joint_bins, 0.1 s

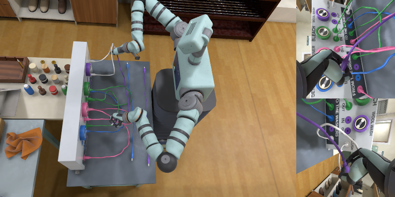R joints 97 66 -100 137 74 -111 102, 438 -226 223, 22 -61 -76, 94 35 -1, 4, tips 15 28 90, 15 50 91, 6 38 53. L joints 59 80 -71 137 41 -75 58, 450 258 175, 43 44 -79, -74 67 -2, 0, tips 15 -31 90, 16 -44 91, 5 -38 52. Torso joints 284. Base. Camera 413 653 1382, -13 -42 -90, -99 5 12

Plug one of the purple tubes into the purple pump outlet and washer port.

127 129 131 126 120 142 109 0 128 129 127 128 126 127 128 128 128 135 116 128 126 136 125 124 0 128 126 128 128 128 128 128 128 128 128 128 128 128
